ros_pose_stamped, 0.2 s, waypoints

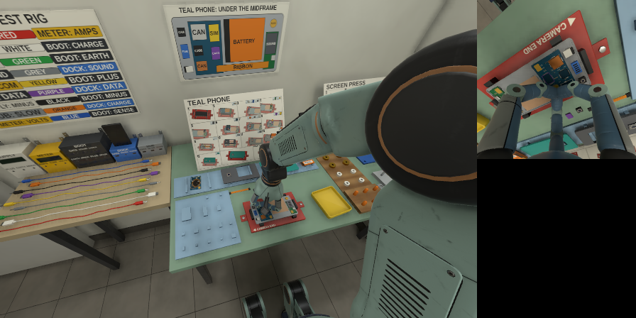R 354 16 823, -1 1 -100, 87 50 0, 0, tips 0 -6 132, 6 4 132, -6 4 132. Base. Head -14 46. Camera 62 190 1396, 68 -17 -72, -25 -97 0
pose: {position: {x: 0.3537, y: 0.0157, z: 0.8234}, orientation: {x: -0.501, y: -0.865, z: -0.001, w: 0.006}}
gripper: {position: 0.0000}
thumb: {thumb_x: 0.0000, thumb_y: -0.0057, thumb_z: 0.1318}
index: {index_x: 0.0064, index_y: 0.0043, index_z: 0.1322}
middle: {middle_x: -0.0059, middle_y: 0.0042, middle_z: 0.1316}
base: {forward: 0.0000, left: 0.0000, turn_left: 0.000}
head: {pan: -0.248, tilt: 0.798}

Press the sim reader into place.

pose: {position: {x: 0.3563, y: 0.0140, z: 0.8364}, orientation: {x: -0.501, y: -0.865, z: -0.001, w: 0.005}}
gripper: {position: 0.0026}
thumb: {thumb_x: 0.0000, thumb_y: -0.0137, thumb_z: 0.1319}
index: {index_x: 0.0114, index_y: 0.0063, index_z: 0.1312}
middle: {middle_x: -0.0119, middle_y: 0.0072, middle_z: 0.1316}
base: {forward: -0.0001, left: 0.0000, turn_left: 0.000}
head: {pan: -0.249, tilt: 0.798}
